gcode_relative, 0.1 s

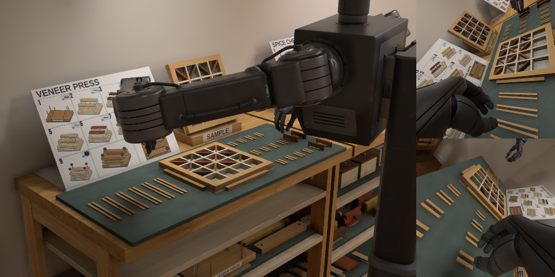R 390 -461 65, 18 0 -98, 42 90 8, 12, tips 13 27 104, 20 52 105, 5 51 105, -8 33 56, -18 33 51. L 519 108 164, 0 0 -100, -49 87 0, 13, tips 13 -27 105, 20 -52 106, 5 -52 105, -8 -34 56, -18 -33 50. Base. Camera -320 1216 705, 48 -80 -35, -86 -51 0

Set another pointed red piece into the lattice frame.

T1 G91 G1 X-1.3 Y-8.8 Z-2.6 A0.4 B0.2 C2.1 S12.3
T2 G91 G1 X0.0 Y0.0 Z0.0 A0.0 B0.0 C0.0 S12.8
